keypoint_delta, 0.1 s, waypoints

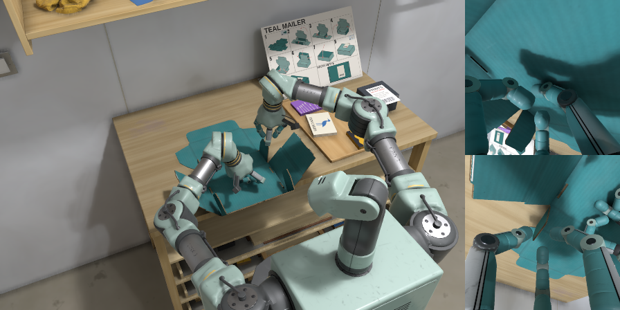R 70 944 1094, -7 98 17, -92 0 -39, 27, tips 0 -24 147, 18 10 147, -17 10 147. L 8 1054 1000, 36 90 23, -84 43 -35, 15, tips 0 -9 141, 16 -10 108, -16 -10 108. Base. Camera 1061, -4 68 73, 100 5 0

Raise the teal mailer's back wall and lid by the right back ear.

R496511502489500495510500504t500503499i495497498m505497498 L504508500502499501494503498t500520511i501500501m500500500 B500500500
